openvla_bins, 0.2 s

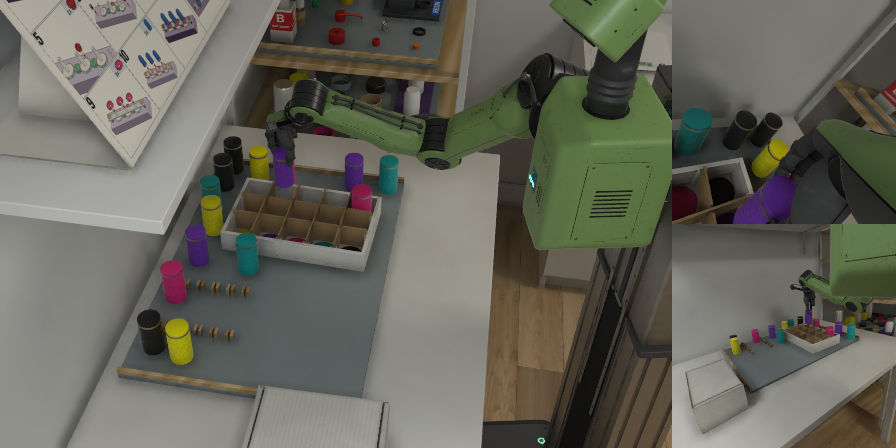R -116 -153 1872, 1 74 67, -48 -58 65, 37, tips 14 18 124, 24 71 126, 6 70 125, -10 42 56. Base. Camera 1293, 0 -75 -66

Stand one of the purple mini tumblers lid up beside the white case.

128 129 129 129 127 128 60 128 128 128 128 128 128 128 128 128 128 128 128 128 128 128
